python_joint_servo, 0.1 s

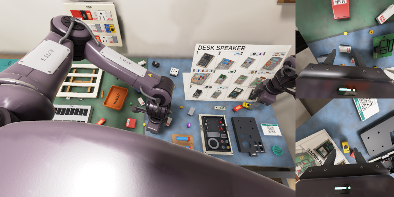R joints 83 38 -120 50 -59 17 29, 579 -398 68, -1 0 -100, -98 18 1, 56. L joints 77 19 -114 111 -67 -21 86, 311 42 63, 0 0 -100, 100 -6 0, 56. Torso joints 843. Base. Camera 118 17 714, 44 14 -89, 30 -95 0
right.servo_j([1.456, 0.656, -2.103, 0.869, -1.033, 0.301, 0.502])
right.gripper.move(0.056)
left.servo_j([1.351, 0.340, -1.988, 1.934, -1.172, -0.370, 1.499])
left.gripper.move(0.056)
torso.move(0.843)
base.move(0.000, 0.000, 0.000)

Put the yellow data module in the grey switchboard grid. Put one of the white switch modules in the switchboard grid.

right.servo_j([1.424, 0.666, -2.041, 0.858, -1.047, 0.260, 0.656])
